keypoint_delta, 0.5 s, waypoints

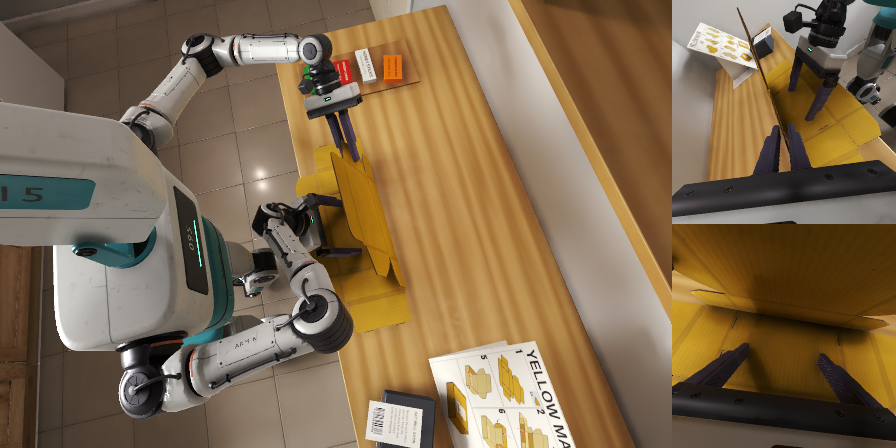R -38 972 319, 66 73 16, 24 0 -97, 128. L -27 849 462, 27 65 -71, -91 41 3, 14. Base. Camera 1852, -7 94 32, 100 8 0

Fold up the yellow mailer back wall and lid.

R503508501497504500496504499 L542502525491473476486492488 B500500500
